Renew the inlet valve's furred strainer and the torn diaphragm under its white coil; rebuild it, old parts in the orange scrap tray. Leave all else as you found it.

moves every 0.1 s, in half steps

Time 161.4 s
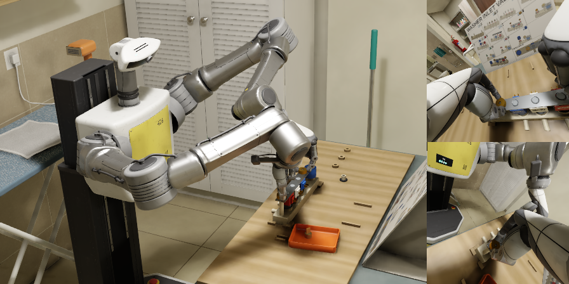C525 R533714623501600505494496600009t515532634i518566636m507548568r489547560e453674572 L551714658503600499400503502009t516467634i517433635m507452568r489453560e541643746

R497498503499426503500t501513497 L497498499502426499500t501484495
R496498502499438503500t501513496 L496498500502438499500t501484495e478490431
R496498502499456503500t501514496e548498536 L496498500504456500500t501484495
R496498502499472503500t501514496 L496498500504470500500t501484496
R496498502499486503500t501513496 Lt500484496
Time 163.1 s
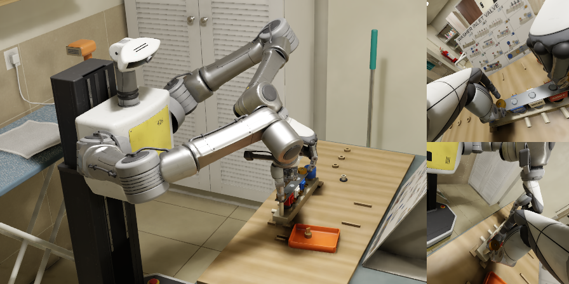C525 R533714623500600503519497598015t515528634i517570636m507548568r489547560e446668571 L551714657504600500404504527014t515471635i516428636m507452568r489453560e543645753

R498496501501608497500t500500499i500504500m500499505r500498504 L500500504498608501500t500501499i500499500m500502508r500503507
R498496501500600496500t500501500i499502500m500498508r500497507e434428503 L502498504498600501500m500501508r500502507e511536580
R499496503500594496500m500498508r500497507 L502498504498594501500m500500503
R495496504502592495500m500500507r500499506 L502498504497592503500m500500502r500500503
R495498504502592495500r500500504e493468514 L501500502499592503500m500500502
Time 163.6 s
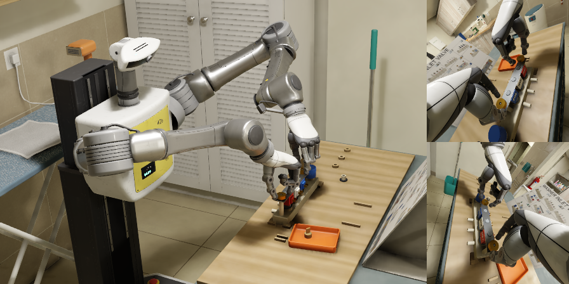C525 R533714623502600501593498537016t515528634i516574635m507546577r489544568e431652571 L551714658502600498470503595016t515472634i517426636m507454577r489457570e546652772

R499498503501592497500r500500503 L502498499498592501500r500500501e527564497
R499498503499594498500 L500498500499594503500e541596478
R502500504499600498500m499500501 L501500502500600504500m500499501
R502498504497608499500 L498498501500610504500
R499498503497612499500m500500501e592458571 L494498501501614502500m499499501
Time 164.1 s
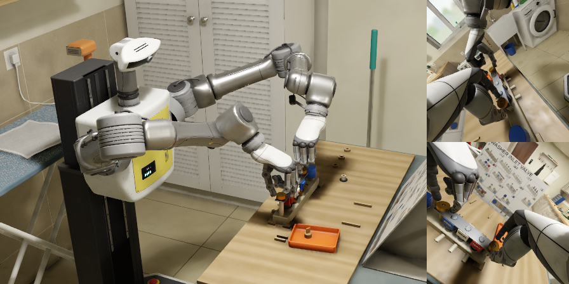C525 R533714623503600500588497453016t515528634i516574635m506547580r489544571e440646578 L551714657499600497553503585017t515472634i517426636m507454579r489457571e553670765

R496498502497614499500 L494500501501614502500
R496498502496602500500 L494500501502604504500
R497500503496586502500e571468582 L496502500502588504500e495520393
R499500503496562502500 L495500498503564501500e489498420
R497498503498540501500 L494498501502540499500
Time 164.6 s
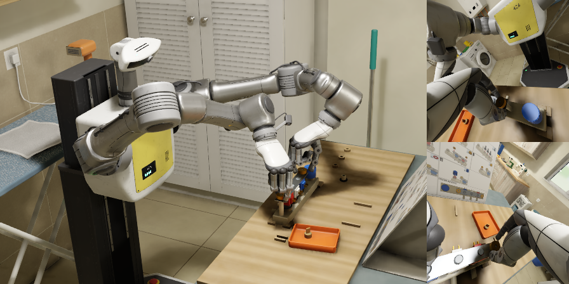C525 R533714623502600497527496404016t515528634i516574635m507547580r489544571e458637596 L551714657496600498598504520017t515472634i517426636m506453580r489457571e554677741

R496498502498520501500 L494498501503520501500
L496500500503508501500
R498500501
hold
hold
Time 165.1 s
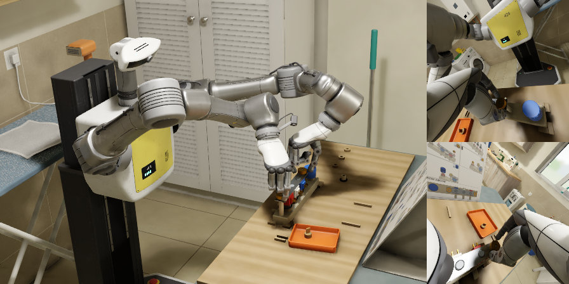C525 R533714623501600496518496402016t515528634i516574635m507547580r489544571e460636599 L551714657496600500599504511017t515472634i517426636m506453580r489457571e553677738

hold
hold
R497498499
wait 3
Rt501502500i500498500 Lt500499500i499503500
R498498501500498500500t501505500i500495500 L498498501500498500500t501496500i500505500
R498498501500496500500 L496498502500496500500i500506500
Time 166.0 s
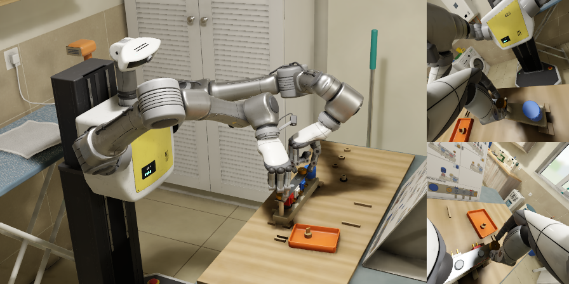C525 R532714623501600496519496402013t515529634i516571635m507547580r489544571e459636598 L551714657496600500599504512013t515470634i516429636m506453580r489457571e553677738

R498498501500494500500t500499500i500495500 L496498502500494500500t500496501i500506500
R498498501500492500500t500499500i500495500 L498498501499492498500t500501500i501506500
R498500501500486500500i500495500 L498498501499486498500t500496499i500505498
R498500501500478500500i501495500 L498500501500478500500t501490497i502510496m500500497r500500497e502494519
R498498501500470500500t501506499i501495499m500500499 L498500501500470500500t501485496i502514495
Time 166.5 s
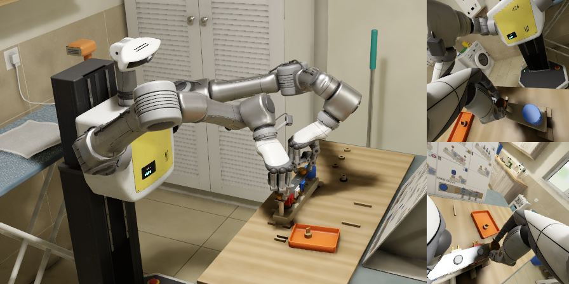C525 R533714623501600496532496405012t515528635i517566636m507547580r489544571e458637596 L550715657496600499597504524010t515469634i517433635m506453578r489457569e554676741

R496498502500454500500t501511498i501491497m500500497r500500497 L498496501500454500500t501486496m500500496r500500497
R496498502502440499500t501511497i501490496m500500496e456514454 L498496501498438501500t501486496m500500497r500500497
R498498501502428499500t501511497i502490496r500500497 L499496503498426501500t501486496m500500497r500500497
R498498501502418499500t501512497i502488496m500500497r500500497 L497496503497418499500t501486496m500500497r500500497e495472583
R498498501502414499500t501513497i502487496m500500497r500500497 L496496502497416499500t501487496m500500497r500499497
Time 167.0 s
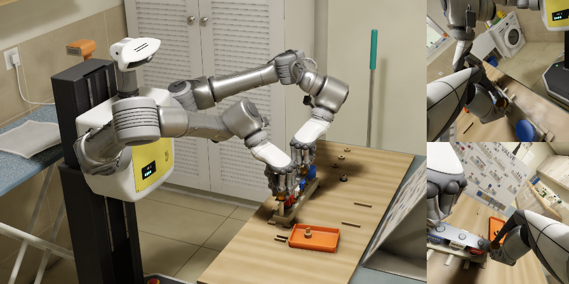C525 R533715623502600497580497440009t515531634i517566635m507547575r489544567e446641584 L551714657498600498566503575009t515468634i517433635m506453573r489456565e554672758

R496496502501414497500t501513496i502486495m500500497r500500497e436536443 L498496501497414499500t501487497m500500497r500499497e483452571
R498496501501414497500t500513496m500500497r500501497 L498496501498414501500t501487496m500500497r500499497
R496498500502414499500t500513496m500500497r500501497 L496496502497414499500t501486496m500500497
R497498499502414499500t500512497m500500497r500501497 L496498502497414499500t501486496m500499497r500499498
R497496499504414498500t500512497i502486496m500500497 L496496502497414499500t501486496
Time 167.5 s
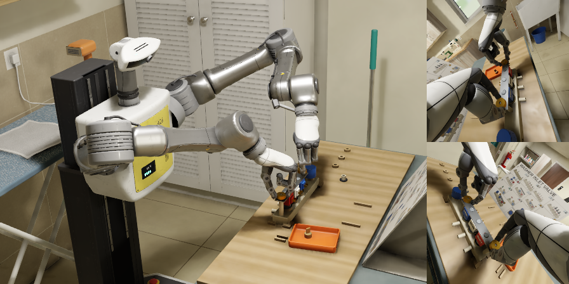C525 R533715623503600499599497512009t515532634i517566635m507547571r489545562e432648573 L551715657500600497496503600010t515468634i517433635m507452569r489455561e548658772

R497496499502414499500t500512497m500501497r500501498 L496496502497414499500t501487496r499498499
R499498498502416499500t500512497 L496498500497416499500t501486496e492478482
R500498500503416501500t500511497i503485495r500502499 L497498499499416498500t501487496
R498496501503414501500t500511497 L497496499499414498500t501487497
R498496501503412501500t500511497e559560494 L497496499499412498500t501487497
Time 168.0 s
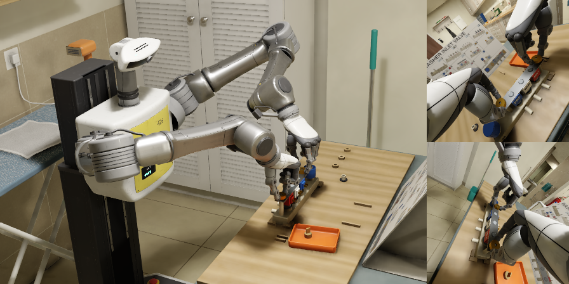C525 R533714623503600502564496576009t516532634i518566636m507548568r489547560e434656570 L551714658502600497429503570010t515469634i517434635m507452568r488453560e546652767

R496496502503414501500t500512497 L497496499501414497500t501487497
R496496502501414502500t500511497 L496496500501414497500t501486496e484466409
R496498502501414502500t500511497i502485495 L497498497502414499500t501486496
R496498502501412502500t500511497i502486495e588534536 L497496497502412499500t501486496
R498498501501414502500t500511497i502485495 L497496499504416498500t501486496
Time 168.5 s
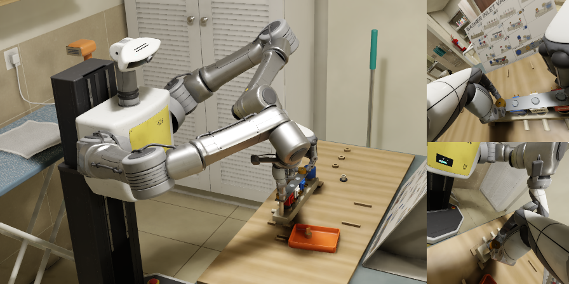C525 R532714623501600504494496600009t516532634i518567636m507548568r489547560e452668574 L551714658503600499400503501010t515468634i517434635m507452568r488453560e542644747

R498496501499424503500t500511497 L496496500503426497500t501486496
R496498502499440503500t500511497i502484495 L496496500503438497500t501486496e479490431
R496496502499458503500t500511497i502485495 L496496500502456499500t501487496
R496496500498474501500t500511497 L496496500502472499500t501487496
R498498501498486501500t500512497i502485495 L497496499502486499500t501487496
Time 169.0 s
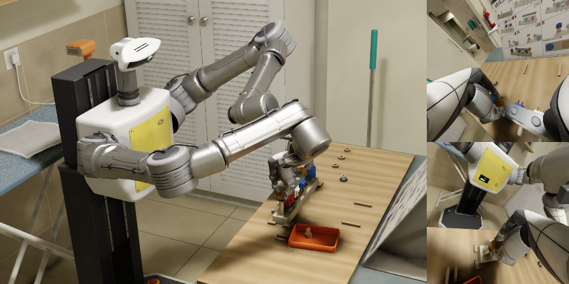C525 R532714623499600504454496588009t515532634i517566636m507548568r489547560e464672581 L551714658503600501408504461010t516468634i517433635m507452568r488453560e538641733

Rt500511497 Lt501487496
Rt500512497 Lt501487496
Rt500512497 Lt501487497
Rt500509498i501489496 Lt501490497i501510497
R497496499500506500500t500503499i500496499 L497498499500504500500t500497499i500503499
R497496499500514500500t500499500i500501500 L497496499500512500500t500501500i500499500
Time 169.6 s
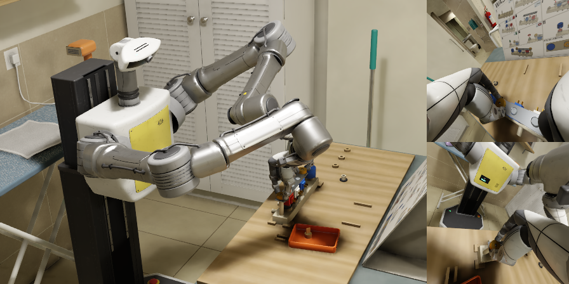C525 R532714623498600504455496589010t515531634i517567636m507548568r489547560e465672582 L551714657504600502408504462011t516468633i516432635m507452568r488453560e537641732

R497496499500534500500e473488483 L498496501500534500500
R496496502499558498500t500499500i501500500 L498496501500558500500t500501500
R499494503499586498500t500499500 L497496503498584501500t500501500i500500499e528518584
R499494503500604500500t500497500i500502500 L497496503498604501500t499503500i500498500
R499494503502612499500t499496500i499502499e400458461 L498498505498612501500e530538618
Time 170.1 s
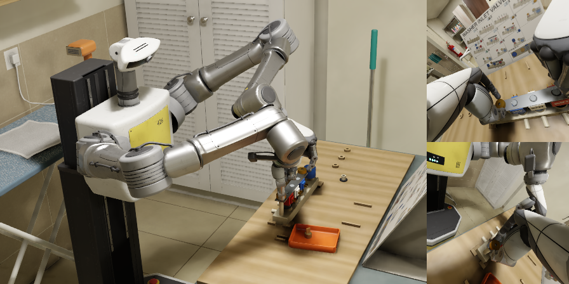C525 R532714623500600503519497598015t515529634i517570636m507548568r489547560e450667573 L550714657504600500404504527015t515471634i517430635m507452568r488453560e542644748

R500496500501614497500t500498500 L500498504498614501500i500497500m500500502r500501502
R498496501501610497500i500502500m500500502r500499502 L500496504498608501500i500498500r501503506
R499496503500604496500t500501500i500502500m500499505r500498504e433418512 L500498504498604501500i500498500m500501507r501503507e510536583
R497496503500596496500i500502500m500499505r500498505 L502498504496596502500m500501504r500502507
R495496504500590496500m500499506r500499505e472428530 L502498504496590502500m500503505r500500505
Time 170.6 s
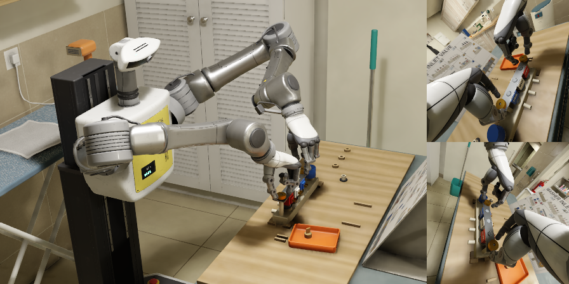C525 R533713623502600501590498544016t515528634i517574635m507547573r489545565e431648573 L550713657502600498463503593017t515473634i517426635m507453574r489457568e546652770

R495498504501586497500m499500506r500499505e494468516 L501498502499586503500m500502504
R497500503501586497500m499500505r500499505e515506500 L502498499499586503500m500501504r500500502e521546497
R499500503501588497500i499500500 L501498497499588503500e538588481
R501500502499596498500m500500502r500499502 L500502500499594503500m500499502
R500498504497604499500 L497500503499606503500
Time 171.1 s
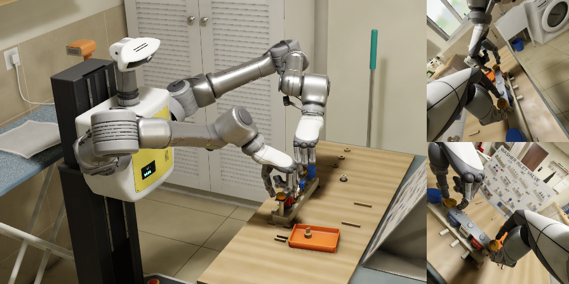C525 R533714622503600500594497465017t515528634i516574635m507547579r489543571e435644577 L551714657500600497541503591016t515473634i517426635m507454578r489456571e551666769

R498498505497612499500r500500501 L495498502501612502500
R497498503497614499500i500499500e593460584 L496500500502614504500m500499501
R498500501496606502500 L495500498503606503500m500499501
R496500502496588502500 L496500500503592503500m500499501e494518391
R497498503496566502500 L496500500503568501500e489498415
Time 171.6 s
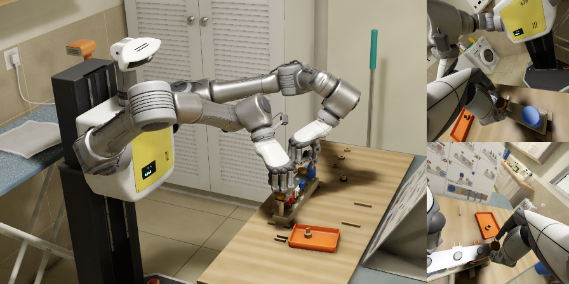C525 R533714622502600498539497408017t515527634i516574635m507547580r489544571e454636594 L551714657496600498595504531017t515473634i517426635m507453580r489456571e554677745

R495498502498544501500e538486547 L496500500502544499500
R497500503498524501500 L494500501502524499500
Re513492520
hold
hold
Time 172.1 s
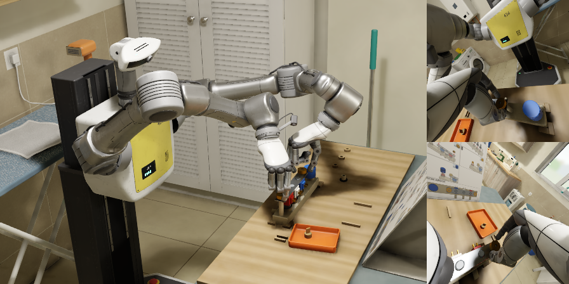C525 R533714623501600496518496402017t515527634i516574635m507547580r489544571e459633601 L550714657496600499599504510017t515473634i517426635m507453580r489456571e553677738

hold
Rt500503500i500496500 L498498501t500498501i499503500
R497498499500498500500t501504500i500495500 L498498501500498500500t501496501i500505500
R497498499500496500500t500501500i500495500 L498498501500496500500i500505500
R497498499500494500500t500499500i500494500 L498498501500494500500t501494500i500505500
R498498501500492500500i501494500 L498498501500490500500t500498499i500501499
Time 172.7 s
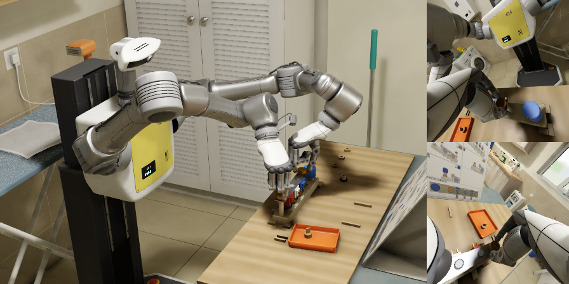C525 R532714623501600496521496402013t515528634i517567636m507547580r489544571e458633601 L550714657496600499599504514011t515469635i516430636m507453580r489456571e553677739

R498498501500486500500i501494500 L498498501500486500500t501493498i501506498m500500499r500500499
R496498502500478500500t500504500i500496499 L498498501500478500500t501489497i502511497m500500497r500500497
R496498502500470500500t501509498i501492497m500500498r500500498 L496498502500470500500t501486496i502513496m500500496
R496498502500454500500t501511497i501490496m500500496r500500497 L496498502500454500500t501486496r500500497
R498498501502440499500t501510497i502489496r500500497 L496498502500440500500t501485496i501513496m500500497r500500497e503488562
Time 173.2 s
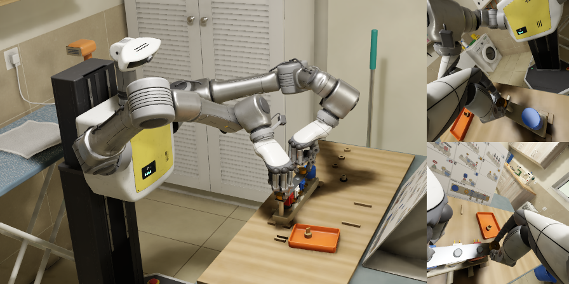C525 R533714623501600496548496412010t515530634i517565635m507547577r489544569e454634595 L550714657496600499591504541009t515468634i517433635m507453576r489456567e554676746

R498498501502426499500t500508498i501491497m500500497r500500497 L496498502500426500500t501485496m500500497r500500497
R496498502502418499500t500509498i502490497m500500497r500500497e440530437 L496496502497418499500t501485496m500500497r500499497
R496498502502416499500t500511497i502489496m500500497r500500497 L496496502497414499500t501485496m500500497r500499497
R496498502502414499500t500512497i502487496m500500497r500500497 L497496503497414499500t501485496i502512497m500500497r500499497e484458573
R498498501502414499500t500513497i502486495m500500497r500501497 L498498501498414501500t501485496m500500497r500499497
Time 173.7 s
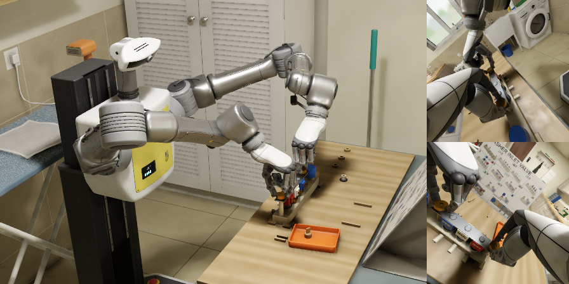C525 R533714623503600498594497466010t515530634i517565635m507547573r489544564e439641580 L551714657499600498541502591009t515468634i517433635m507453571r489455562e552668765

R498498501504414498500t500512497m500500497r500501497e448530462 L498498501496414500500t501485496m500500497e474440546
R497498499504414498500t500512497m500500497r500501497 L496498502497414499500t501485496m500499497r500499498
R496498500504414498500t500512497m500500497r500501498 L494496501497414499500t501485496r500499499
R497498499502416499500t500512497m500501498 L496498500497416499500t501485496m500499499
R499498498502418499500t500511497m500501498r500502499 L496498500497418499500t501485495
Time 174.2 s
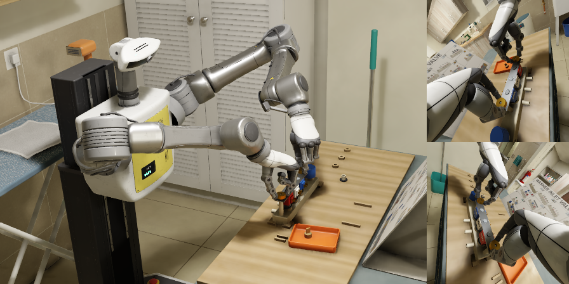C525 R533714623503600501592497540010t515531634i517566635m507548568r489546561e430646574 L551714658501600497467503594010t515468634i517433635m507452568r489454560e547655772

R499498498502418499500t500511497 L497498497499418498500t501485495
R497498499503416501500t499511497 L497498497499416498500t501486496
R496498500503414501500t499511497 L497496497499414498500t501486496i502512496
R496498500503412501500t499511497e567562499 L497498497499412498500t501486496e492470421
R496498500501412502500t499511497 L497498497501414497500t501485496
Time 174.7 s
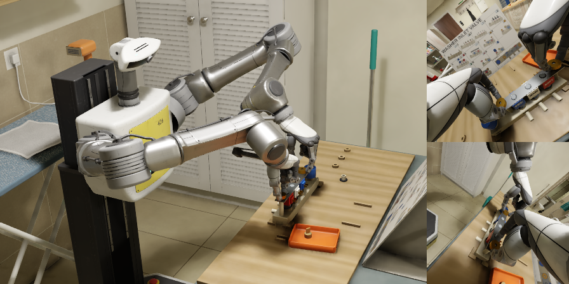C525 R533714623503600503547496588010t515532633i517566635m507548567r489547560e440660571 L551714658502600497415503553010t515468634i517433635m507452568r489454560e546650760

R496496502501414502500t499510497 L495496498502414499500t501485496
R498498501501414502500t499510497e589540533 L497496497502414499500t501485496e478470400
R497498499501414502500t499510498 L497496497504414498500t501485496
R496496500499424503500t499510497 L495496498504424498500t501486496
R496498500499436503500t499510498i503484495e567516543 L495498498502436499500t501486496
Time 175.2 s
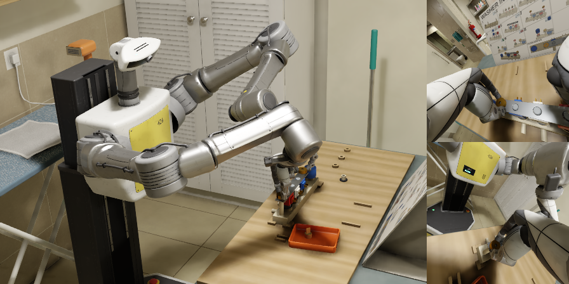C525 R532714623500600504470496595010t515531634i517566635m507548567r489547560e458669577 L551714658503600500403503478009t516467634i517433635m507451568r489454560e541644739

R498498501499454503500t498508498i502487496 L497496497502454499500t501486496
R496496502499470503500t498507498i502488496 L497496499502470499500t501486496
R497498499498486501500t498506499i502490497 L497498499502486499500t501486496
Rt498505499i502491498 Lt501486496
Rt498506498i502490497 Lt501487496
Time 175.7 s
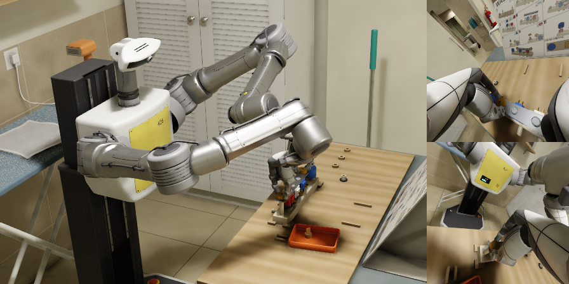C525 R532714623498600504453496588011t515530634i517566636m507548567r489547560e465670582 L551714658503600501408503460009t516467634i517432635m507451568r489454560e539643732

Rt498508498i501488496 Lt501487496
Rt498507498i501490497 Lt501489497i501510497
R497498499500504500500t500503499i501496499 L497496499500504500500t500496499i500504499
R497498499500512500500t500499500i501501500 L497496499500510500500t500501500i501500500
R498496501500534500500 L498496501499530498500i501500500
R496496502500558500500t500499500i500501500e456488469 L498496501499556498500t500501500i500500499e516504547
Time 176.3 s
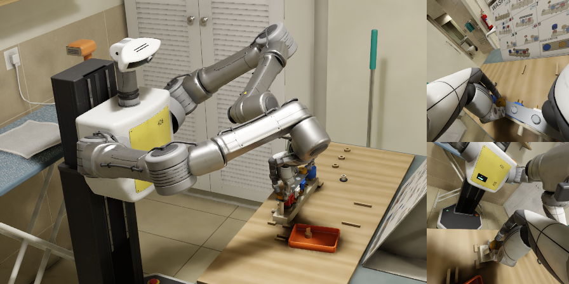C525 R532714623498600504462496592012t515530634i517568636m507548567r489547560e463670580 L551714657504600501405504469012t515469634i518430636m507451568r489454560e539643735

R496496502500584500500t500498500 L496496502500582500500t500501500i500500499
R498494501499604498500t499497500i499502500e410466454 L497496503500602500500t500502500i500498500
R501494502501614497500t499497500i499503499 L500498504498612501500t500503500i500497501
R501494502501614497500i500502499e403442477 L500498504498612501500i500497500m500500501r500501501e524544614
R499496503501608497500t500501500m500500501r500500501 L500498504498606501500i499498500m500501506r500502505
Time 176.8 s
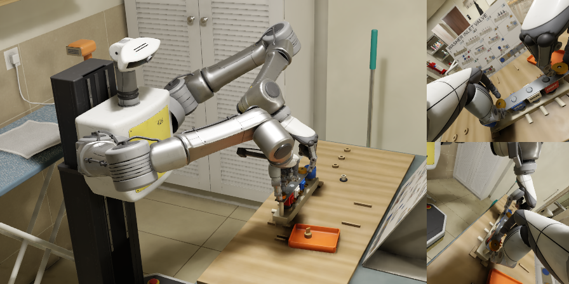C525 R533714623500600502546498589017t515526634i517572635m507548567r489547560e441660571 L550714657504600499415503552016t515472634i517428636m507451568r489454560e545649759

R498496501501600497500i500502500m500499506r500498505e434424509 L500496504498598501500r500503507
R497498503502592495500m500498508r500499505e453416527 L502498504496590502500m500500506r500502507
R497498503502586495500m500498508r500499506 L501498502496586502500m500500506r500500506
R495498504501582497500m500500506r500499505 L501500502499582503500m499500506
R495498504501584497500m500501504r500498505e507494506 L502498499499584503500m499501504r500500502e516542502
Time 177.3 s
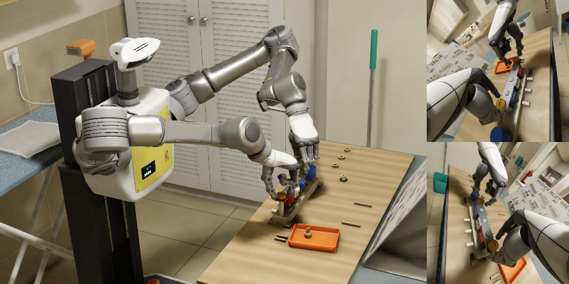C525 R533714623502600501594498535016t515528634i517574635m507546576r489545567e430641577 L550713657502600497472503596017t515472634i517426635m507453577r489457570e547655772

R497498503500592496500m500500502 L502498499499592503500m500500502e533580486
R499500503500600496500m500500502r500499502 L500500500499600503500m500500501
R500498504499606498500 L499500503501608502500
R498498505500612500500 L496498502501612502500
R497498503498614501500 L496500500502614504500
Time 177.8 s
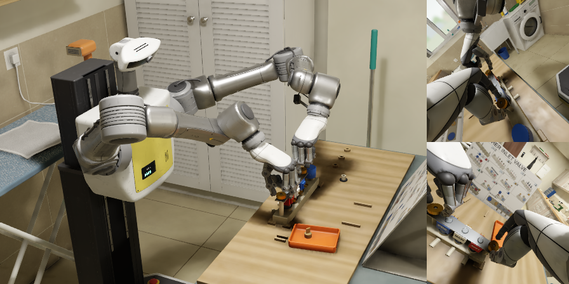C525 R533714622503600499582497443016t515528634i517574635m507546580r489543571e441638584 L551713657499600497563503578017t515472634i517426635m507453580r489457571e554673762

R497500503497610499500e591464589 L495500498502610504500
R497500503497592499500 L496502500502594504500
R497500503498572501500 L494500501503572501500e490500413
R496500502498548501500 L494500501504548500500
R496500502498528501500t500500501 L496498500504528498500
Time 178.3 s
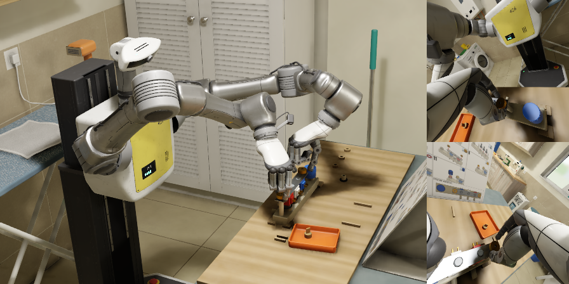C525 R533714622502600497523497403017t515527634i517574635m507546580r489543571e457632600 L551714657496600498599504516017t515472634i517426635m507453580r489457571e554677740

L496500500502512499500
L498500501
hold
hold
Rt501505499i500498500 Lt500498500i499503500
R498500501500498500500t501507499i499496500 L498498501500498500500t501496500i500505500
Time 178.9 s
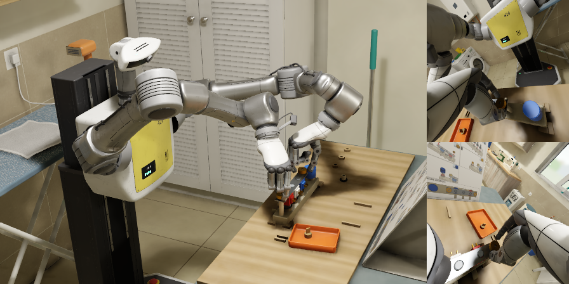C525 R532714623501600496519496402016t515528635i517574635m507546580r489543571e458632602 L550714657496600499599504511016t515472634i516427636m507453580r489457571e553678738

R498500501500496500500t500502499 L498498501500496500500i500505500
R498498501500494500500t500501500i500495500 L498498501500494500500t500496500i500506500
R498498501500492500500i500495500 L496498500500492500500t500501500i500502500
R498498501500488500500t500501500i501495500 L496498502500486500500t500495499i501506498m500500499
R497498499500478500500i500499500 L498498501500478500500t501489497i502511496m500500496r500500497
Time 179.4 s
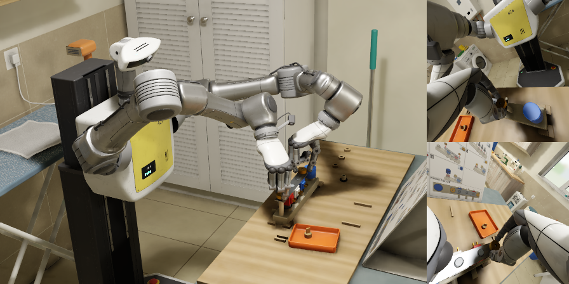C525 R532714623501600496525496403012t515529635i516568636m507546580r489543571e457632601 L550714657496600499598504517012t515470634i517432636m507453580r489457571e554678740

R497498499500468500500t501507498i501495498m500501499r500500499 L498498501500470500500t501485496i502513496e502494530
R498500501500454500500t501513497i501490497m500500497r500500497e470510465 L498498501500454500500t501486496m500500497r500500497
R498498501500442500500t501516496i502487496m500500496 L496496502500440500500t501486496i502513496m500500497r500500497
R498498501502428499500t501515496r500500497 L497496503498426501500t501486496m500500497r500500497
R497498499502418499500t501514496i502487496m500500497r500500497e439532431 L498498501498418501500t501486496m500500497r500500497e497476582
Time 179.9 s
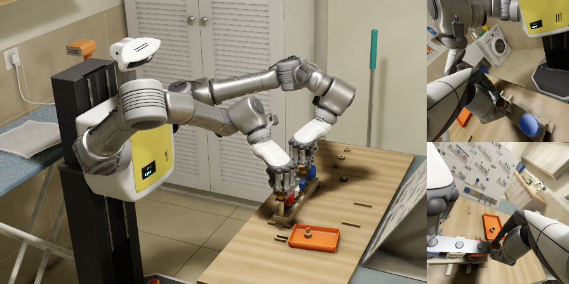C525 R533714623502600497564496423009t515531634i517566635m507547576r489543568e448635591 L550714657497600498581503558009t516468634i517433635m507453574r489457566e554675753

R497498499502414499500t501514496m500500497r500500497 L498498501497414499500t501486496i501512496m500500497r500499497
R498498501501414497500t501514497m500500497r500500497 L498496501497414499500t501486496m500500497r500499497
R497498499502414499500t501513497m500500497r500501497e441536449 L498496501497414499500t501486496m500500497r500499497e479450562
R497498499502414499500t501513497m500500497r500501497 L498496501497414499500t501486496m500500497r500499498
R497498499504414498500t500513496m500500497r500501497 L496496502497414499500t501486496m500499497
